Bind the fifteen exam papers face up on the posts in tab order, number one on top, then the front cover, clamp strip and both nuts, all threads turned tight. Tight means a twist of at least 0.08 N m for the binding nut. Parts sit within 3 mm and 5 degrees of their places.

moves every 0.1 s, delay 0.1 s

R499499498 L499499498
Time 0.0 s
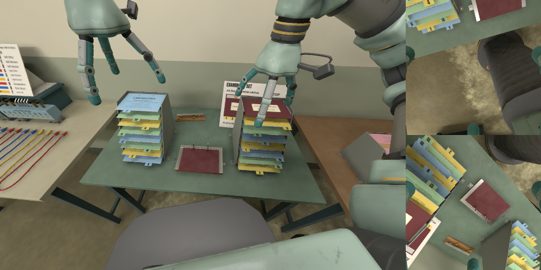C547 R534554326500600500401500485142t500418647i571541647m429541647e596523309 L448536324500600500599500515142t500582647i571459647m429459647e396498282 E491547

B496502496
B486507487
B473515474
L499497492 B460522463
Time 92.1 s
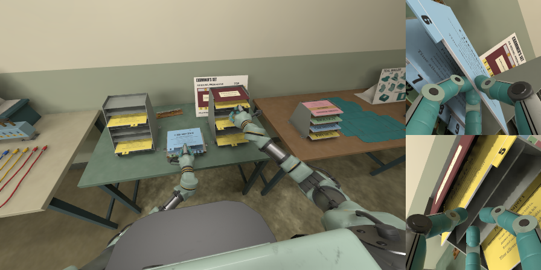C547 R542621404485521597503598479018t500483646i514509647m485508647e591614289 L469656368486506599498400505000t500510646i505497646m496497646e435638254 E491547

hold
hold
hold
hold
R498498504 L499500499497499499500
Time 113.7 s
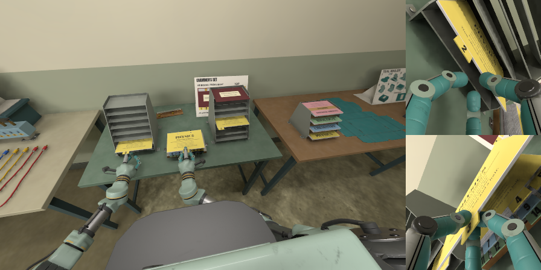C547 R470652359485503599501600497000t500490646i505503646m495503646e540640266 L393664356485521597497402521018t500517647i514492647m485492647e390629233 E491547

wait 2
R503498499 L502498500
L503498500
hold
R502499500
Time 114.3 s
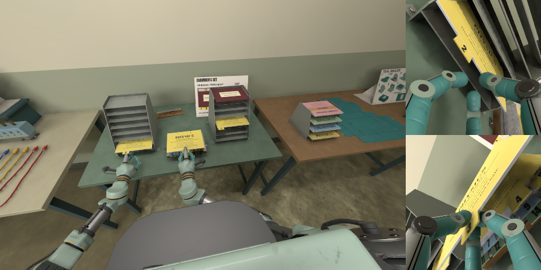C547 R471652359485504599501600497000t500490646i505503646m495503646e540640266 L393664357485521597497402521018t500517647i514492647m485492647e390629234 E491547

hold
L501498499
hold
R501498500
R501499504
R500500510499500500500
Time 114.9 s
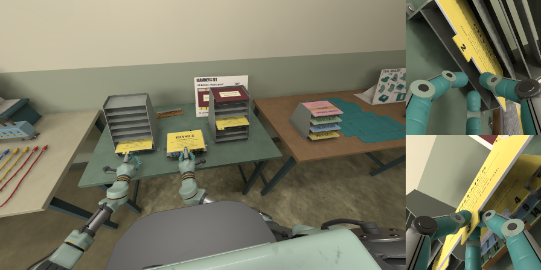C547 R471652359485504599501600497000t500490646i505503646m495503646e540640266 L393664357485521597497402521018t500517647i514492647m485492647e390629234 E491547

R498502518498500500500
R497503522
R497504522498500500500
R498506517
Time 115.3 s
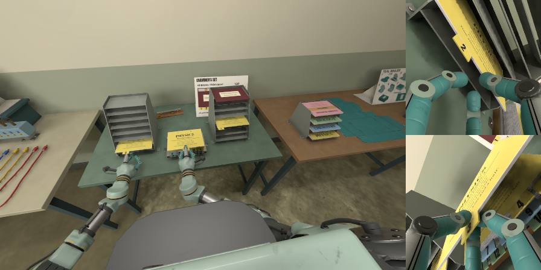C547 R470653364485505599501600495000t500490646i505503646m495503646e538639269 L393664357485521597497402521018t500517647i514492647m485492647e390629234 E491547

R499506510
R501507505
R501505501
R501503500
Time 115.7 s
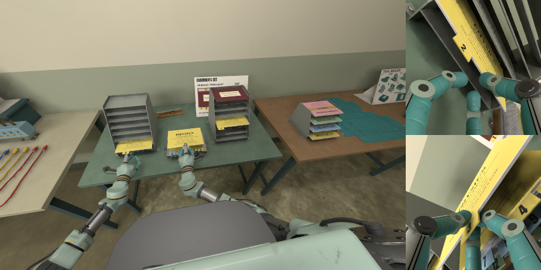C547 R469656368485506599501600494000t500490646i505503646m495503646e536637272 L393664356485521597497402521018t500517647i514492647m485492647e390629233 E491547

R501501499
hold
hold
R501499499497500499500 L500498504
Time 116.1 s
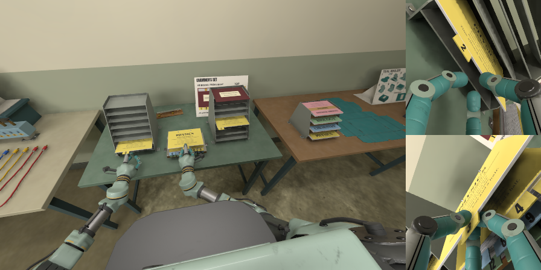C547 R469657369485506599501600494000t500490646i505503646m495503646e536637273 L393664356485521597497402521018t500517647i514492647m485492647e390629233 E491547

R501499499493500499500 L499498510
R501498500487500498500 L498498520
R501497500483500498500 L497499527
R501497500483500497500 L497499527
